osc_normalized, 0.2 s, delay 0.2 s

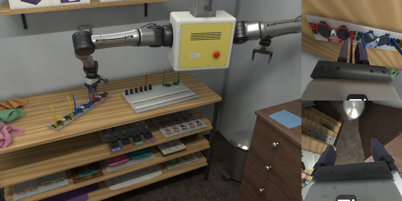R 241 -520 245, 0 0 -100, -57 -82 0, 94. L 214 605 100, 4 4 -100, -76 65 -1, 21. Base. Camera -1389 459 959, 85 -12 -51, -14 -99 0

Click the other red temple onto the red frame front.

[0.000, 0.000, 0.000, 0.000, 0.000, 0.000, -1.00, 0.000, 0.000, 0.044, 0.000, 0.000, 0.000, 0.55, 0.000, 0.000, 0.000]
